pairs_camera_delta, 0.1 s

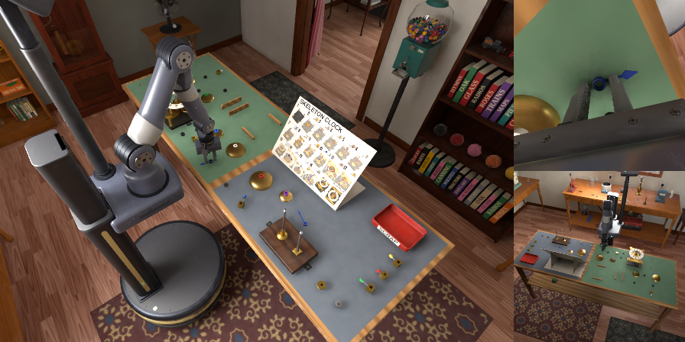R -217 -53 1460, 1 64 77, -95 24 -20, 29. Base. Camera 1099, -1 -64 -77

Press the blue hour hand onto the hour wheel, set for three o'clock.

position x=+0 y=+0 z=+0 grip=-21 | base forward=+0 left=+0 turn_left=+0.0
